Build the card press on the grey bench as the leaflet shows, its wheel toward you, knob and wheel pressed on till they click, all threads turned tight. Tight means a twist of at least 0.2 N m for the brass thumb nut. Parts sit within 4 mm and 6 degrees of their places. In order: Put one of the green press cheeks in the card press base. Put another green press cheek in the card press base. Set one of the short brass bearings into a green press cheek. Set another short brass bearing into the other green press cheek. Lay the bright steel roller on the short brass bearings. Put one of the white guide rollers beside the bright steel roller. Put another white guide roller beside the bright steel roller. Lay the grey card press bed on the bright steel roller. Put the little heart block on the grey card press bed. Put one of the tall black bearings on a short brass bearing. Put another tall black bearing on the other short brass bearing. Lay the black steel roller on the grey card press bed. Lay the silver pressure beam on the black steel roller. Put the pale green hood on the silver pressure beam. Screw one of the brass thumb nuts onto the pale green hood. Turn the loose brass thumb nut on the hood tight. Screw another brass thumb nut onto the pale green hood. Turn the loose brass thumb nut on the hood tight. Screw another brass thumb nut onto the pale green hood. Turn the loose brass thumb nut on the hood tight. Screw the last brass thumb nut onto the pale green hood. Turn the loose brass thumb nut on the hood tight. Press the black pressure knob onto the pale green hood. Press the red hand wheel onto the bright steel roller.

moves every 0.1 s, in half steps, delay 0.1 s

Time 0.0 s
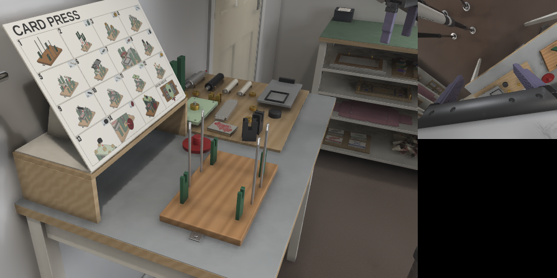C529 R621559498500600500427500432110e627531583

hold
B501502502
B503507508
B505513517
B508520525
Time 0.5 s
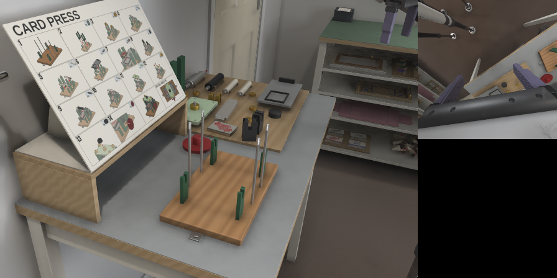C529 R619558494500600500428500430110e622531580

B511527532
B513533538
B514537544
B515540548
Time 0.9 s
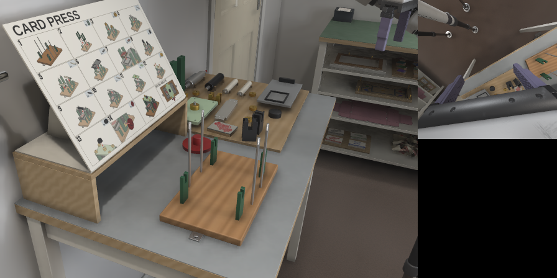C529 R607559476500600500436500423110e602531561

B515541551
B516542552
B516542552
B516541549
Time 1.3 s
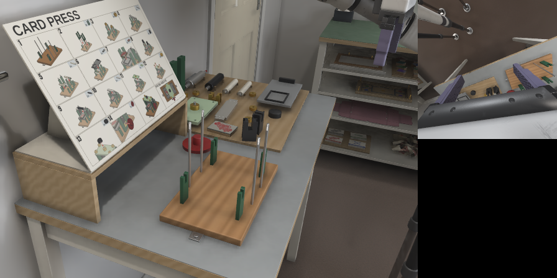C529 R595559448501600500449500414110e577531532

B514539546
B513535542
B511530536
B509524529
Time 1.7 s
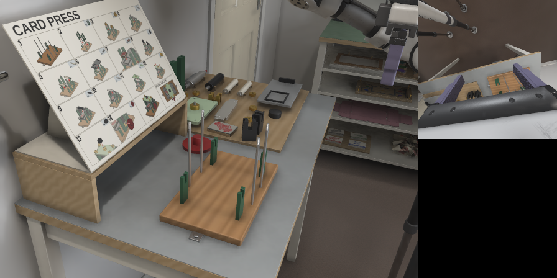C529 R588559424501600500460500408110e560531505

B507517522
B505510514
hold
hold
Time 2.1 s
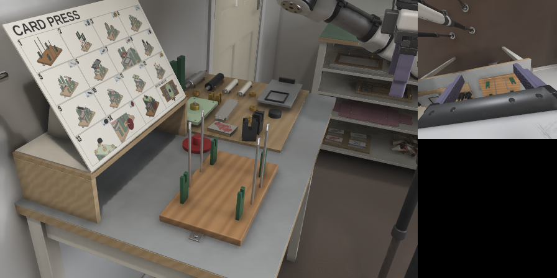C529 R586559415501600500464500407110e554531495

hold
hold
hold
R486502516501500503500
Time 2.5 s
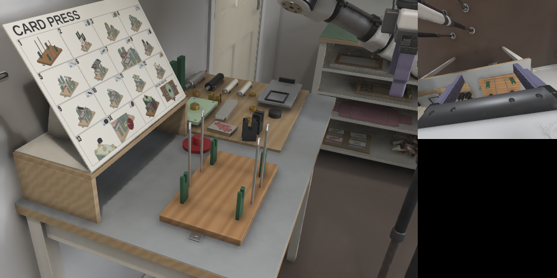C529 R587559416501600500464500407110e555531495

R471502536502500505500
R452504560502500507500e514488577
R439506574504500508500e519490593
R434508583505500510500e518502595
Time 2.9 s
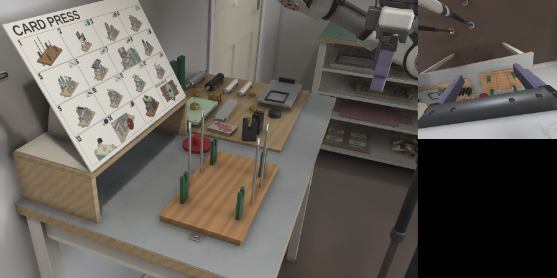C529 R577560427496600502464500407110e557530509

R433508585505500510500e528496596
R431506584505500510500e533498594
R431506584505502510497e538500587
R434506583503500510500e547492584
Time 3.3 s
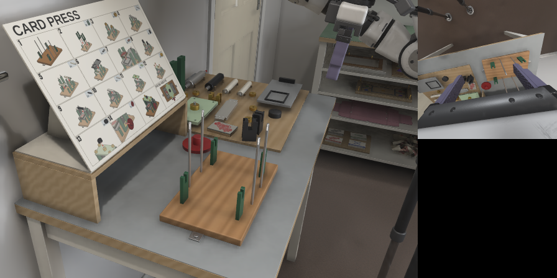C529 R563561444489599504464500407110e563531528

R431506584505500510500e552486581
R433506585505500510500e546502571
R431506584505502510500e537516564
R431508584505502510500e549500559
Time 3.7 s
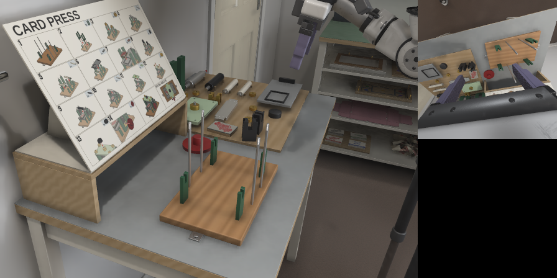C529 R548563462482598507463500407107e572531544

R435506577505500510500e550494553
R460502550
R485500518
hold
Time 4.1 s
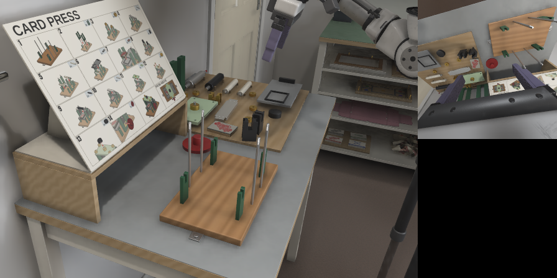C529 R539563473478597509463500407107e579531551

hold
hold
hold
hold
B504500500
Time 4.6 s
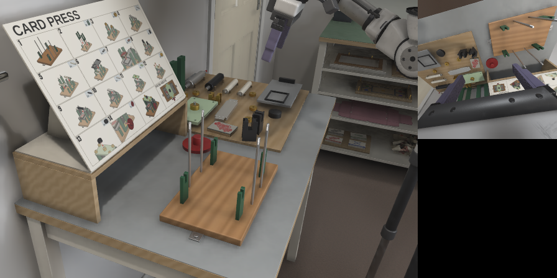C529 R539563473478597509463500407107e579531551

B515500500
B526501500
B530502500
B520501500
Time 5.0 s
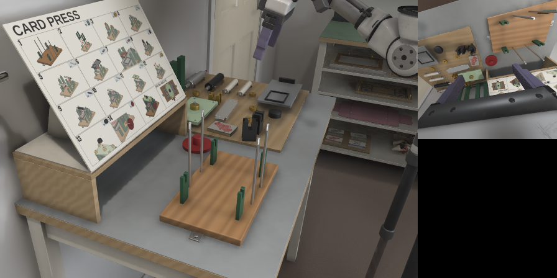C529 R531564476478597509463500407107e571531554

hold
hold
hold
hold
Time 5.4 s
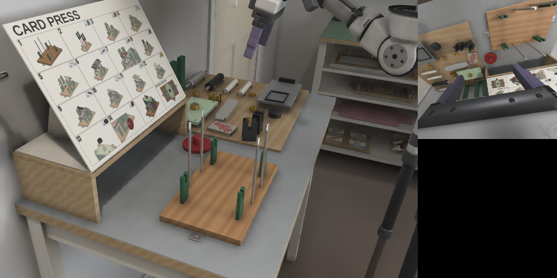C529 R530563476477597509463500407107e569531554

hold
hold
hold
hold
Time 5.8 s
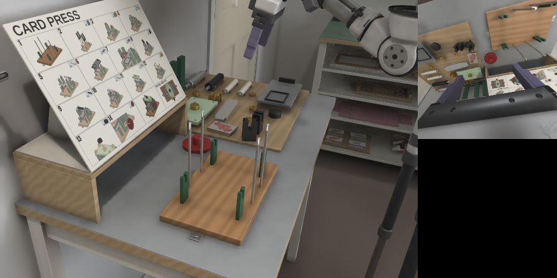C529 R530563476478597509463500407107e569531554

R490506516
R481512536499500497500
R465520564498500495500
R453528583498500493500e544512545
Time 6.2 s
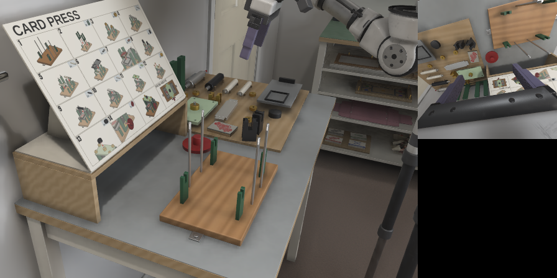C529 R526566483479597508464500407107e572534559

R447530592498500493500e548510544
R449528594498502495500
R449530594498500495500
R449532594498500493500e532504524
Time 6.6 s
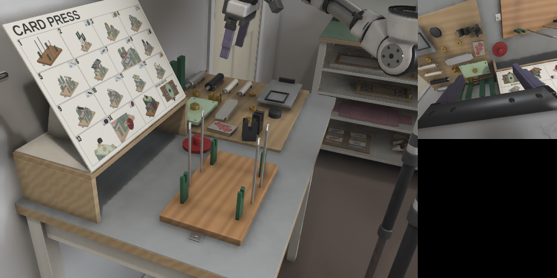C529 R515572502484599506463500407107e579539567

R449532594498500493500e530498519
R449528594498502495500
R447530594498500495500
R447530594498500495500
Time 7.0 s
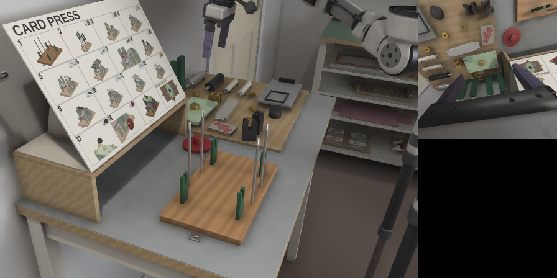C529 R504579522489599504463500407107e583541570

R447530592498500495500
R447530592498500495500
R447530594498500493500
R447530594498502493500
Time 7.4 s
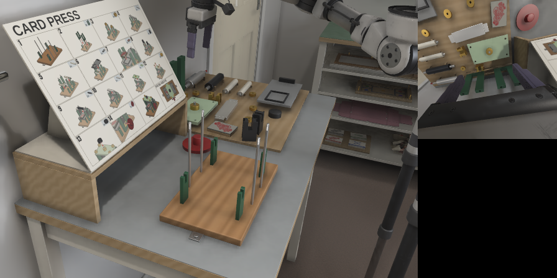C529 R493585542494600502463499407107e580546570

R447528594499502496500
R447530594499500496500
R445530591498500495500
R447528586498500495500
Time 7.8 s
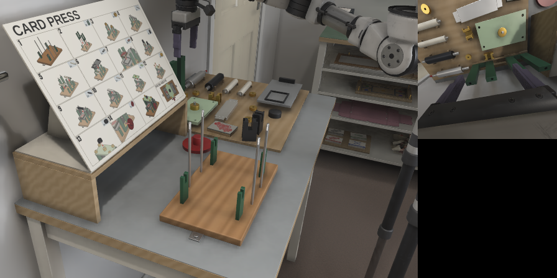C529 R482592562499600500463499407107e572550564

R467516554
hold
R498498499
hold
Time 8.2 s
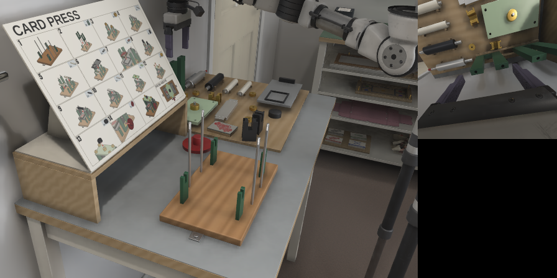C529 R478594568500600499463499407107e567551560

hold
hold
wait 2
R497522497
R496542494
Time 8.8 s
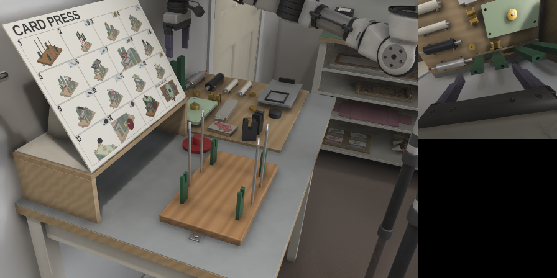C529 R477594568500600500463500407107e567551560

R495554496
R498548499
R500540500
R500530500
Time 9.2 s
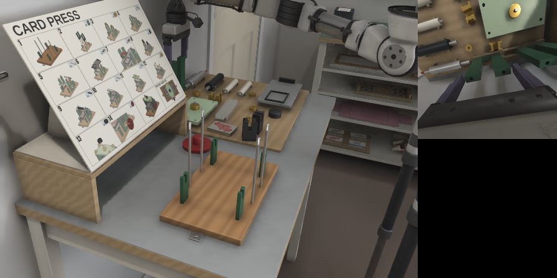C529 R477605568500600500463500407107e567556562

R500516500
hold
hold
R500500500500500500475
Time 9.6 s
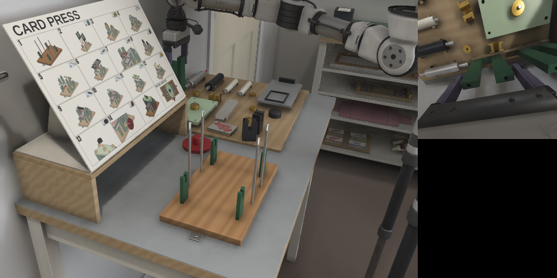C529 R477607567500600500463500407107e567557562

hold
hold
hold
hold
hold
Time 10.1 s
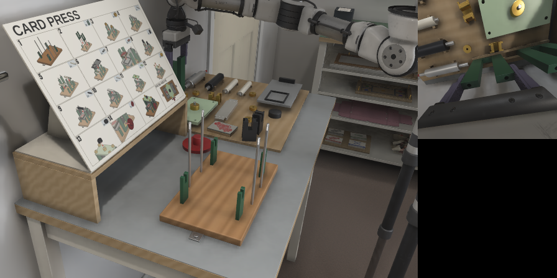C529 R477608567500600500463500407096e567557562

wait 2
R500480500
R501456498
R506426487
R516412472
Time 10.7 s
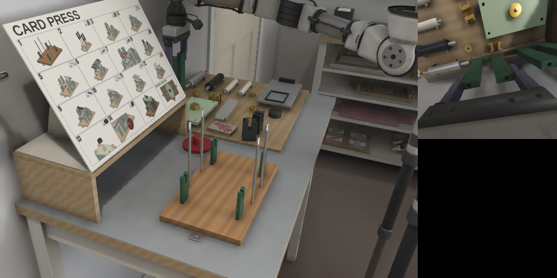C529 R477600567500600500463500407096e567553561

R531426445
R546450423
R552464410501500498500
R555468407
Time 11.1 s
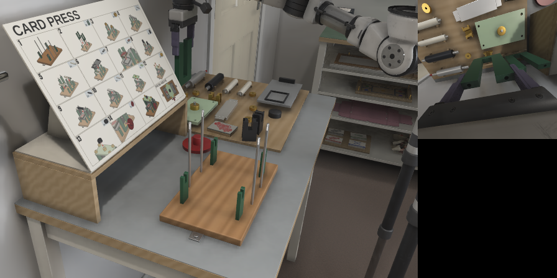C529 R485587553500600500463500407096e574547565

R553468406e530470512
R553470406e527460507
R549468405e519462500
R546468404
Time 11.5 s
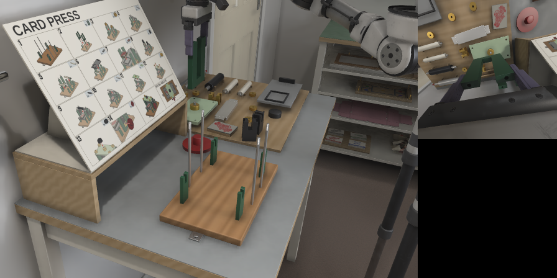C529 R496581533500600501463501407096e579540567

R541468400
R535468398
R527466395
R521466395
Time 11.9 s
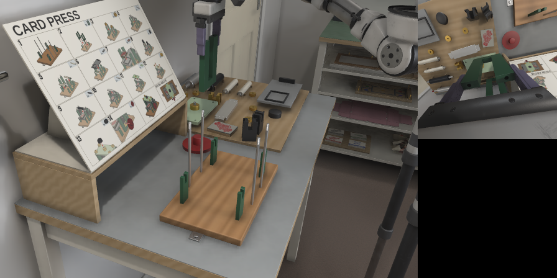C529 R504574512500600500463501407096e577535563

R513466394
R507466394e454484450
R498466394e450486443
R492466394
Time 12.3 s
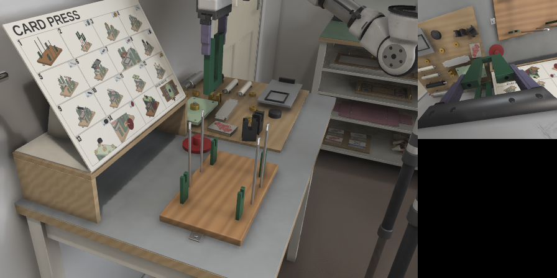C529 R506567490500600500463500407096e568530553

R487466396
R483466397499502502500
R478468397
R476468397
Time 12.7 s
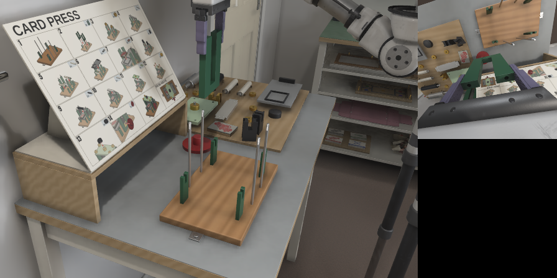C529 R503560469500600500462500408096e558526536

R476466397
R477468399
R481484409497500501500
R484502425
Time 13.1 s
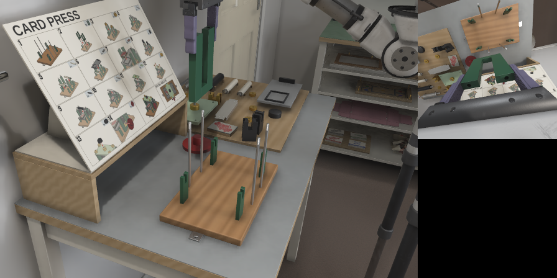C529 R498555448500600500462500408096e551524517

R488524456
R495538484
R501530498
hold
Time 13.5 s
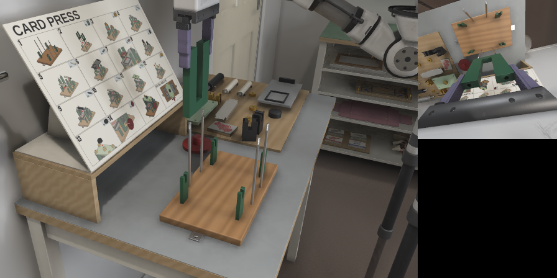C529 R497561442500600499462500408096e549526513

hold
R500498500
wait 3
R502504501
R504508501
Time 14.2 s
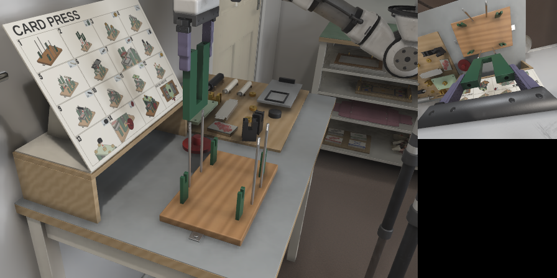C529 R497561442500600499462499408096e549527513

R504510501
R502510501502500501500
R502512501
R501512498
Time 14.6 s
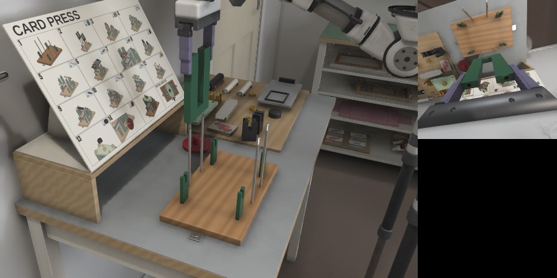C529 R497563442500600500462500408096e548527514

hold
hold
R498508499
R500506500
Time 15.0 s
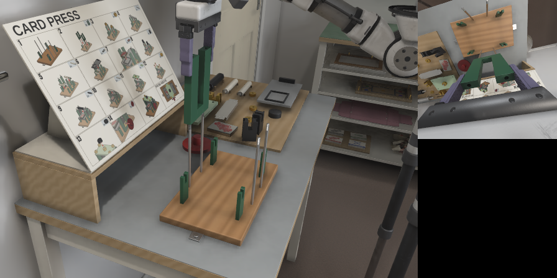C529 R498563442499600500462500408096e548527514

R498504499
R496504501
R496504499
R499504497
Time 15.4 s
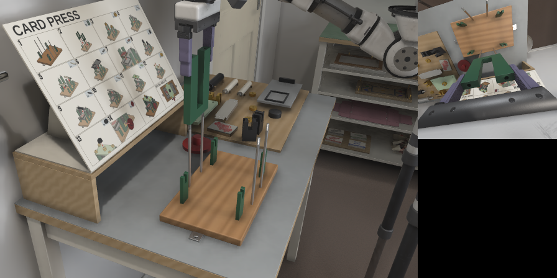C529 R497564442500600500462500408096e548528514

hold
R503498499
hold
R503498499
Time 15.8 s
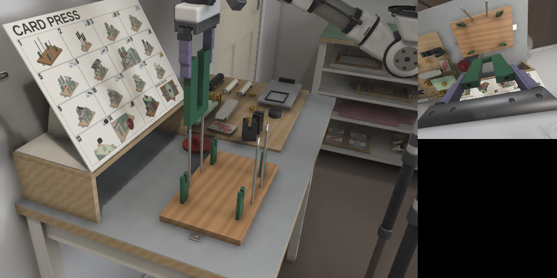C529 R497564441500600500462500408096e548528514

R504498501
hold
R501498503
R501498504
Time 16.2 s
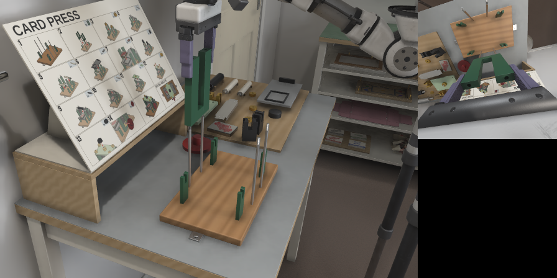C529 R498564441499600500462500408096e548528514

hold
R499500504
hold
R497500503
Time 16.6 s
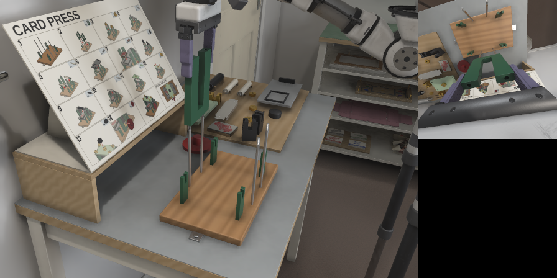C529 R497564442500600499462499408096e548528515

R497498501
hold
R500500500
R502500501
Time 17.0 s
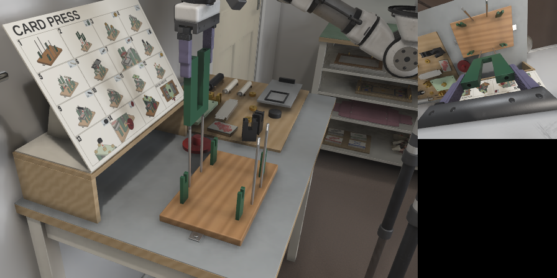C529 R497564442500600500462500408096e548528514

hold
R502500501
hold
hold
R500506500
